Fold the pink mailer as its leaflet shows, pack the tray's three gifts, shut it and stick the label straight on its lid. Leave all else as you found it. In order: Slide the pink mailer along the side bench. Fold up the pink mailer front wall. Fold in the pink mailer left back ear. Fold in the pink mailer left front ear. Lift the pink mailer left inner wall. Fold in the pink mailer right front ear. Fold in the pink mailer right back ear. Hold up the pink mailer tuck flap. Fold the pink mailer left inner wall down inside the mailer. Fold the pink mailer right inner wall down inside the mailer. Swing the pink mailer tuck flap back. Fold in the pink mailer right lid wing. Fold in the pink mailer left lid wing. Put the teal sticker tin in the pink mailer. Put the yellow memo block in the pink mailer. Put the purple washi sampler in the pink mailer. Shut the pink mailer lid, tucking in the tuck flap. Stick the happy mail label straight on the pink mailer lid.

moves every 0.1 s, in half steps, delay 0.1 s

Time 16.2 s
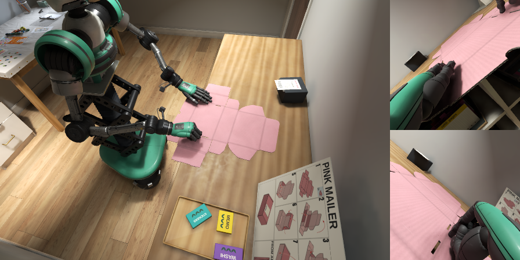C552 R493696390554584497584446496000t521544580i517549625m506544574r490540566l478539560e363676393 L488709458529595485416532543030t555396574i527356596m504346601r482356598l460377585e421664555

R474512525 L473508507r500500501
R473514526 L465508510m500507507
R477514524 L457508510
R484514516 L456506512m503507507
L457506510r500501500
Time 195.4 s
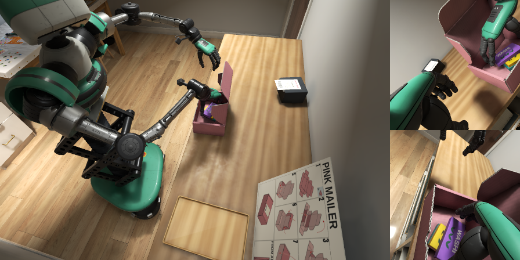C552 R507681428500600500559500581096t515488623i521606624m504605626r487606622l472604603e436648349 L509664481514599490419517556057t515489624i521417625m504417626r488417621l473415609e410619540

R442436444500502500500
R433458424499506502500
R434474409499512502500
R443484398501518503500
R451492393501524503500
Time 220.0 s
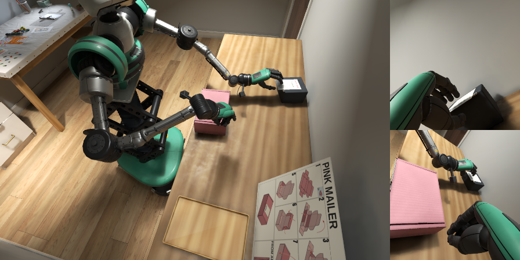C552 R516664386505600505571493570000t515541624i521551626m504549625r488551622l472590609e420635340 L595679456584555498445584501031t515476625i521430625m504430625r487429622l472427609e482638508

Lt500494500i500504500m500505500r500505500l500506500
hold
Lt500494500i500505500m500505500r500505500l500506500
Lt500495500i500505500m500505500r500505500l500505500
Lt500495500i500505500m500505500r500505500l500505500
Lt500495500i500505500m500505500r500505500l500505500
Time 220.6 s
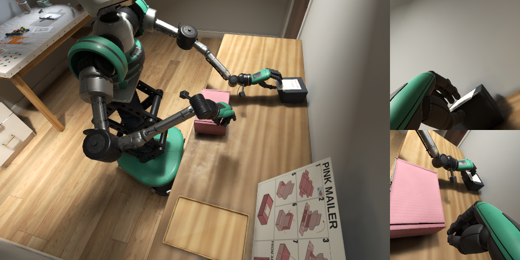C552 R516664386505600505571493570000t515541624i521551626m504549625r488551622l472590609e420635340 L594679456584555498445584501018t515469625i521437625m504436625r487436622l472435609e482638508

Lt500495500i500505500m500505500r500505500l500505500
Lt500495500i500505500m500505500r500505500l500505500
Lt500495500i500505500m500505500r500505500l501505500
Lt500495500i500505500m500505500r500505500l501505500
Lt500495500i500505500m500505500r500506500l500505500
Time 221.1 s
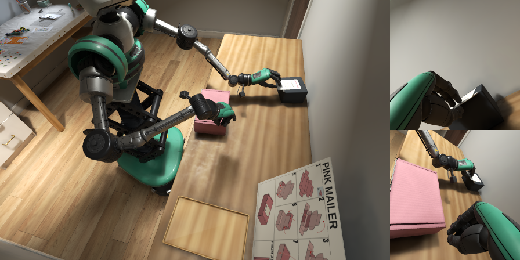C552 R516664386505600505571493570000t515541624i521551626m504549625r488551622l472590609e420635340 L595679456584555498445584501004t515462625i521443625m504443625r487443622l472442609e482638508

Lt500497499i500502500m500501500r500506500l500505500
Lt500491497i500503498m500501498
Lt501486495i500506497m501503498r501502499
Lt501483494i499507497m501504498r501503499
hold
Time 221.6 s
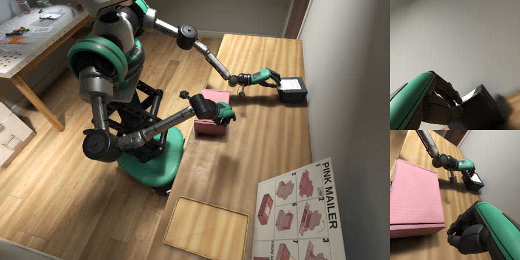C552 R516664386505600505571493570000t515541624i521551626m504549625r488551622l472590609e420635340 L594679456584555499445584501000t515461625i521446625m504445625r487448622l473448609e482638508

L500498500i499507497r500503498l500501500
L500490500m500505498r500504498
L502476501
L502462501t501487495m500504498
L503448499
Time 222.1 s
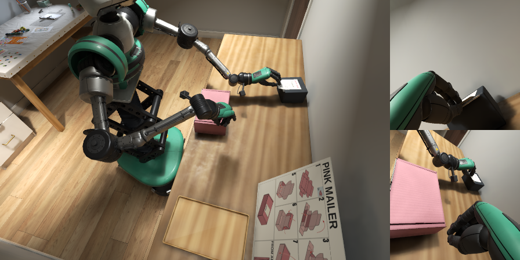C552 R516664386505600505571493570000t515541624i521551626m504549625r488551622l472590609e420635340 L595677456584555499445584501000t515458624i521447625m504446625r487448622l473449609e483637509

L507438500
L512426500e513462521
L516416500e514456520
L516418500e513458514
L513436501
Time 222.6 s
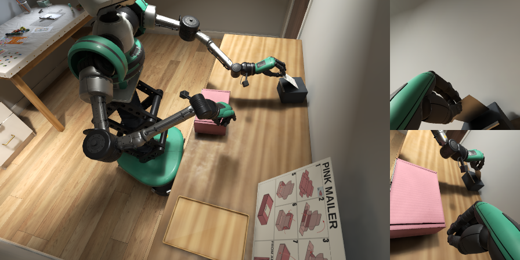C552 R516664386505600505571493570000t515541624i521551626m504549625r488551622l472590609e420635340 L597660456584555498445584501000t515457624i521446625m504446625r487452621l473449609e486629515

L509460501
hold
L502496501
hold
hold
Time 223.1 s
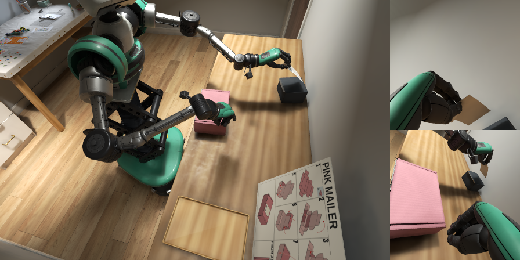C552 R516664386505600505571493570000t515541624i521551626m504549625r488551622l472590609e420635340 L599651456584555498445584501000t515457624i521446625m504446625r487452621l473449609e487625516

L485500494
L466500487500502500500
L438502476500504500500
L417504468498504499500e500500537
L401506459500504500500
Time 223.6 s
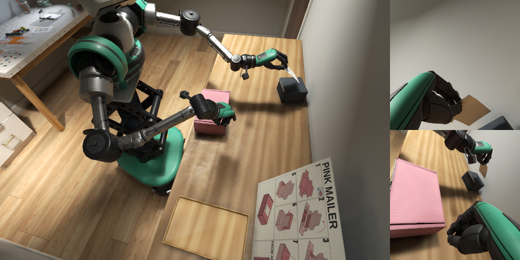C552 R516664386505600505571493570000t515541624i521551626m504549625r488551622l472590609e420635340 L593651454584555497445584502000t515457624i521446625m504446625r487452621l473449609e487626520

L395504458500506500500
L391504456500506500500e495508520
L391504456500506500500e497506510
L391504456500506500500t501490496i500508497m500504498e497508501
L391504456500506500500e498512496
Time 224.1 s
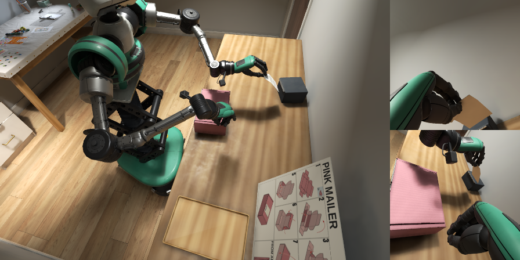C552 R516664386505600505571493570000t515541624i521551626m504549625r488551622l472590609e420635340 L567653443584554493446584504000t515457624i521446625m504446625r487452621l473449609e486627526

L390504455500506500500e498514487
L390506455500506500500e498516480
L390504455500506500500e497516473
L390504455e497518466
L390504455500504500500e495520460
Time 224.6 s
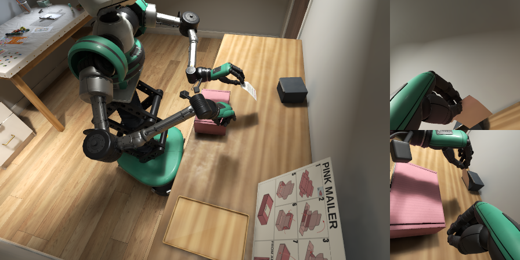C552 R516664386505600505571493570000t515541624i521551626m504549625r488551622l472590609e420635340 L540654433583554489446584507000t516457624i521446625m504446625r487452621l473449609e486630524

L391506456500506500500e495522456
L396504456500506500500e488534456
L405504461502506501500e477558464
L426500469500504500500e471562474
L449502480e473552482
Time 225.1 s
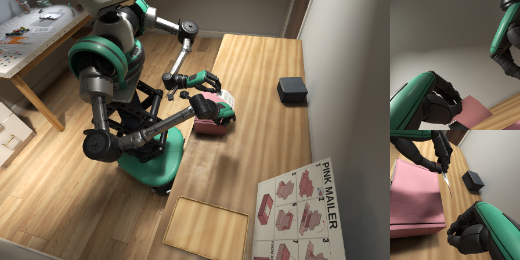C552 R516664386505600505571493570000t515541624i521551626m504549625r488551622l472590609e420635340 L514655422583555485446584509000t516457624i521446625m504446625r487452621l473449609e483638514

L475500491e484526491
Le494510499
hold
hold
hold
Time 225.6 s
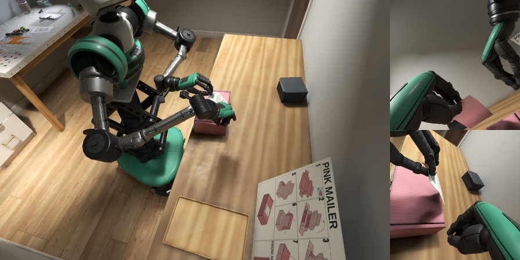C552 R516664386505600505571493570000t515541624i521551626m504549625r488551622l472590609e420635340 L507655419582554485446584510000t516457624i521446625m504446625r487452621l473449609e479645511

L498508499503502499500
L496516500e491518504
L487528502503500499500e480534507
L482534503503500499500e471546506
L476536502e468546507
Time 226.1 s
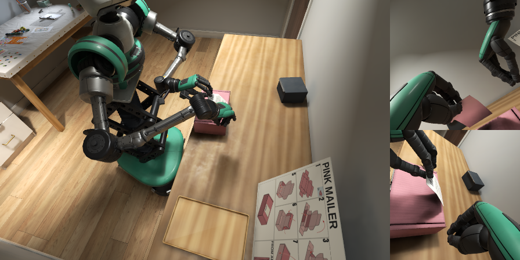C552 R516664386505600505571493570000t515541624i521551626m504549625r488551622l472590609e420635340 L506658420583554485447584511000t516457624i521446625m504446625r487452621l473449609e477648512

R499500502 L475536504e466548508
R500500512 L474536506e463546509
R503504527500498500500 L476538505e460544509
R507508557500496500500 L479542504e461540508
R510514584500494500500 L484542504e471528506
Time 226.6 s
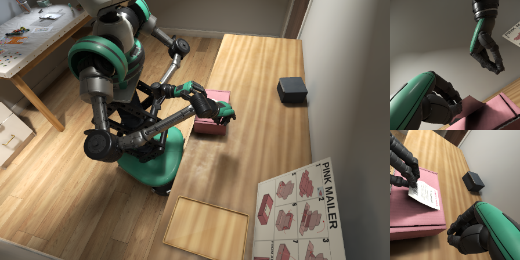C552 R516664388505600505571493570000t515541624i521551626m504549625r488551622l472590609e421636341 L500667420583554485447584512000t516457624i521446625m504446625r487452621l473449609e469660514

R513516602500492500500 L489536503
R514516605500492500500 L495524501
R511516597500492500500 L497514501
R507514580500494500500
R504508549
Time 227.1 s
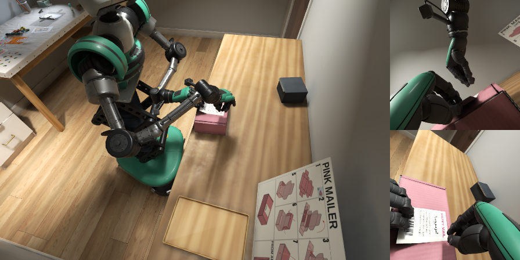C552 R519668411504600505567493574000t515541624i521551626m504549625r488551622l472590609e433645349 L498675421583554485447584512000t516458624i521447625m504447625r487450621l473449609e464664515

R503504523
R501510505 Lt501489496r501503499
R499522502
R498534499
R498540499
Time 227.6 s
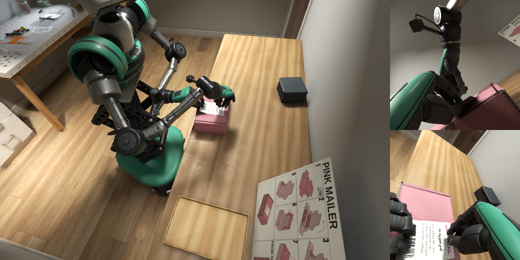C552 R520672418504600505566493575000t515541624i521551626m504549625r488551622l472590609e435648352 L498675421583554485447584512000t516458624i521447625m504447625r487450621l473449609e464664515

R500536500
R500526500
R500524500t501508497i499494498m501499499 Lr500501500
Rt501513495i499491497m501497499
R500522500499498502500
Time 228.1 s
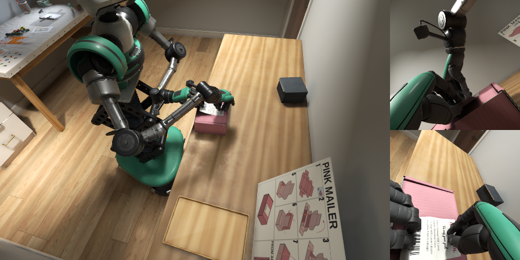C552 R520676418505600505566493575000t515542624i521551626m504549625r488551622l472590609e434649352 L498675421583554486447584512000t516458624i521447625m504447625r488452621l473449609e464664515

Rm500497499
hold
hold
Lt500494498i499503499m500502499
L500498500t501500500i500501500m500501500r501500500
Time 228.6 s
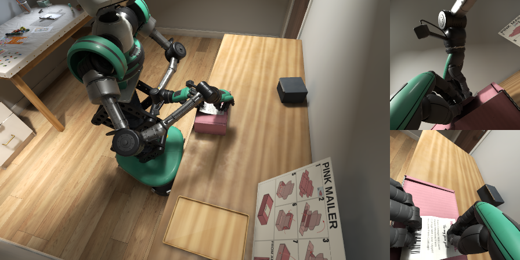C552 R520676417505600505565493576000t515543624i521551626m504549625r488551622l472590609e434649352 L498675421583554486447584512000t516458624i521447625m504447625r488452621l473449609e464664515

L500496500t500501500i500499500m500499500r500499500l500499500
L500494500t500502500i500498500m500498500r500498500l500498500
L500492500t500502500i500497500m500497500r499497500l500497500
L497492501t500503500i500497500m500496500r500496500l500496500
L497494501t499508500i500494500m500494500r500489500l500492500
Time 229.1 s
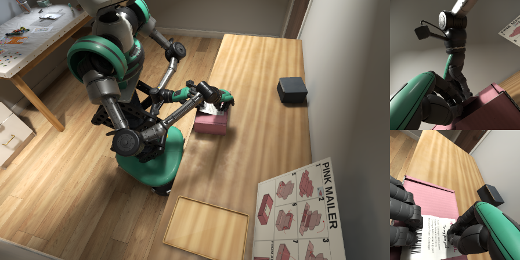C552 R520676417505600505565493576000t515543624i521551626m504549625r488551622l472590609e434649352 L498674421583554486447584512001t516461624i521445625m504445625r488450621l473447609e464664515

L497494501t499509499r500489500
L493494500501500503500t498508499l500493500
L486494501500500507500t498506499m500498500l500494500
L475494504502502513500t497504499e485514503
R502520501 L466490503503502515500t497503500e472524505
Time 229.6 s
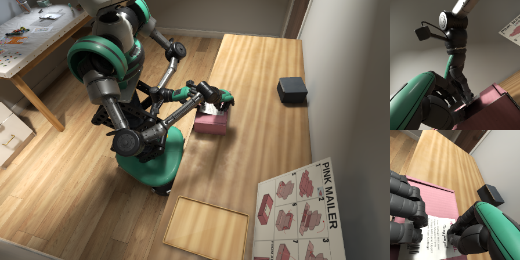C552 R520676418504600505565493576000t515543623i521551626m504548625r488551622l472590609e435649352 L497673421581556486445583512017t516470624i521439625m504438625r487438621l473437609e463665515

L467490506504500521500t499499501m500500501
L472492505505500524500t501497501
L477494503503500523500i500499500
L485496503502500517500t501497500
L492498502501500510500
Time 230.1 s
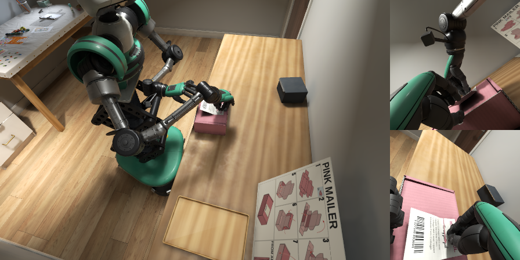C552 R520676418505600505565493576000t515543623i521551626m504548625r488551622l472590609e435649353 L489672423571569487433572515017t515470624i521438625m504438626r487438621l473435609e459668515

hold
hold
hold
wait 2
L507502500
L508502498
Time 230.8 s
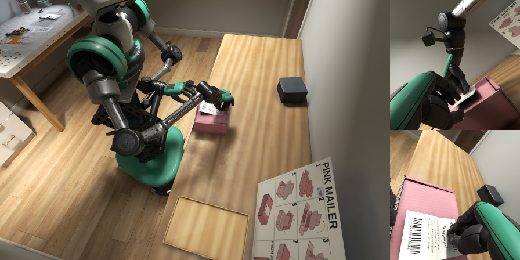C552 R520676418505600505565493576000t515543623i521551626m504548625r488551622l472590609e435649353 L487672423568572488430569516015t515468624i521438625m504438626r487438621l473435609e458669515

hold
hold
hold
L507494520501500498500t500506500i500495500m500494499r500494500l500495500
L514486545499498497500t500512500i500489500m500488499r500489500l500489500
R502518501 L525478577498498496500t500516500i500484500m500484500r500484500l500487500e515484575
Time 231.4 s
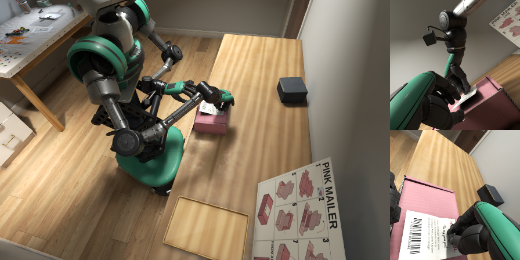C552 R520676418505600505565493576000t515543623i521551626m504548625r488551622l472590609e435649353 L488671425569571488430570516020t515471624i521435625m504435625r487435621l473433609e459668516

R499512502 L536474594497500494500t500514500i500487500m500487500l500489500e517474600
R484502504 L549476604497500494500i500492500r500491500l500493500e512464615
R466494508t502511496 L556480604497500494500r500496500l499495500e502458617
R452498512 L560482601e493450616
R450506511 L558484600499498495500e485442614
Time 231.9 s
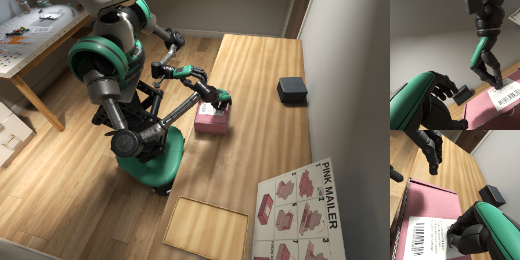C552 R516676419504600505565494576000t515543623i521551626m504548625r488551622l472590609e433648351 L499665449572568486434574514051t515487624i521420625m504420625r487419621l473418609e461662540

R467516506 L558484600499498495500e477436609
R487516502 L557486597499498495500e473432600
R497512501 L550490582
R495502501501500503500 L540492560499500497500
R475494504 L522496531498500499500
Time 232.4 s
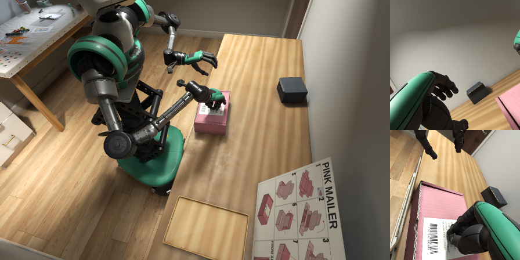C552 R510676420505600505565493575000t514544623i521551626m504549625r488551622l472590609e428647349 L513661472575565486437576512052t515487624i521420625m504420625r487419621l472417609e455644568

R457488507 L507498511
R451498509
R461516508
R477524503
R492518502
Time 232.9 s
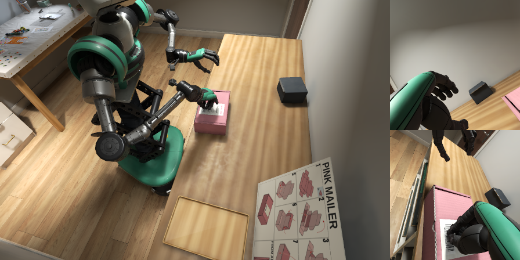C552 R501677422505600505565493575000t514544623i521551626m504549625r488551622l472590609e423645346 L514661474575564485437577512052t515487624i521420625m504420625r487419621l472417609e454643570

R497518501
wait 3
R498518499
hold
L500500500
hold
hold
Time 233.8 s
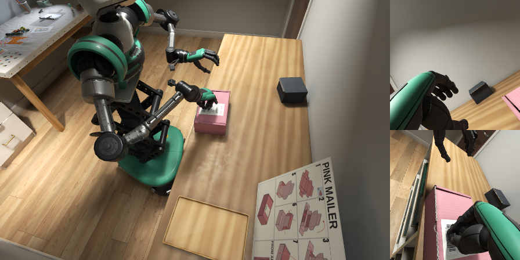C552 R501677422505600505565492575000t514544623i521551626m504549624r488551622l472590609e422645345 L514661474575564485437577512052t515487624i521420625m504420625r487419621l472417609e454643569

hold
R498496499
R499474497i499494497m500498499
R507446483501504498500t501501499i500501500m500506501r499507501l500498500
R514432467502510497500t501483501i500517501m500517502r498521502l500497501
R524446438502516497500t501472501i501526500m499527502r498527500l500494500
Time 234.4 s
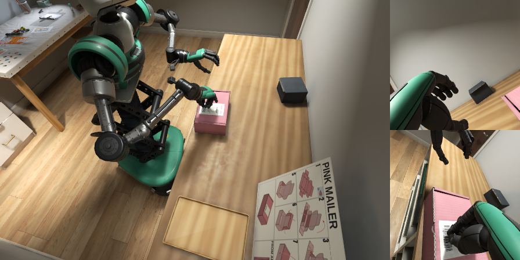C552 R501672421505600506566493575000t514543623i521551626m504549625r488552622l472590609e423643345 L514661474575564485437576512052t515487624i521420625m504420625r487419621l472417609e454644570

R532468412505522496500t501472501i500526499m500525500r500521499
R539482396506524494500i500517498m500515499r501511499l501495500
R540484394504526493500t500493500i499508499m501507499r501505499l501499500
R540482394504526493500
R539484396504526493500e470442480
